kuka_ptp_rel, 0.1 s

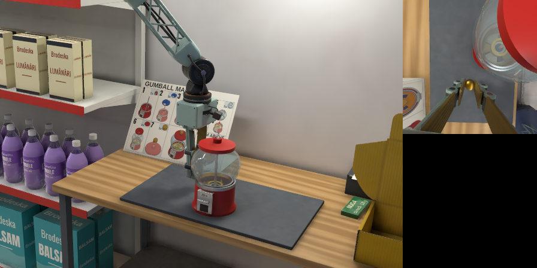R joints -46 69 71 0 39 -127, 701 691 87, 1 1 -100, -12 -99 -1, 29. Torso joints 291. Camera 1446 -760 789, -42 84 -33, 89 46 4

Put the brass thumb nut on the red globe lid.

PTP_REL {A1 0.06, A2 -1.51, A3 0.37, A4 0.02, A5 1.21, A6 -1.86}
GRIP(0.0)
